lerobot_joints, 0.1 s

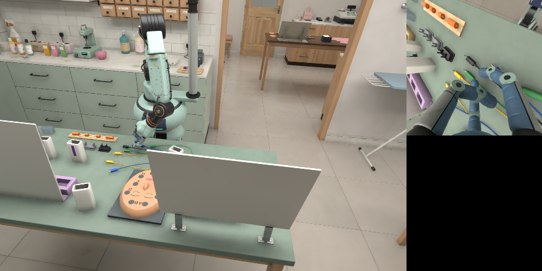R joints -21 32 125 -54 50 -19, 345 -16 47, -2 -64 -77, 4 77 -64, 26, tips 0 29 103, 15 9 146, -15 9 147. Torso joints 284. Base. Camera 1332 417 755, -84 -8 -54, -12 99 4
{"j1.pos": -20.9, "j2.pos": 31.6, "j3.pos": 124.6, "j4.pos": -54.0, "j5.pos": 50.4, "j6.pos": -18.6, "grip.pos": 18, "thumb_x.pos": 0.0, "thumb_y.pos": 28.5, "thumb_z.pos": 102.5, "index_x.pos": 14.8, "index_y.pos": 8.8, "index_z.pos": 146.4, "middle_x.pos": -15.0, "middle_y.pos": 9.1, "middle_z.pos": 146.9, "t1.pos": 284.3, "forward.pos": 0.0, "left.pos": 0.0, "turn_left.pos": 0.0}

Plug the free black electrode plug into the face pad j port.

{"j1.pos": -20.7, "j2.pos": 32.6, "j3.pos": 125.0, "j4.pos": -55.2, "j5.pos": 49.7, "j6.pos": -17.2, "grip.pos": 18, "thumb_x.pos": 0.0, "thumb_y.pos": 28.3, "thumb_z.pos": 101.9, "index_x.pos": 14.8, "index_y.pos": 8.7, "index_z.pos": 146.4, "middle_x.pos": -15.0, "middle_y.pos": 9.1, "middle_z.pos": 147.0, "t1.pos": 284.4, "forward.pos": -0.1, "left.pos": 0.1, "turn_left.pos": 0.0}
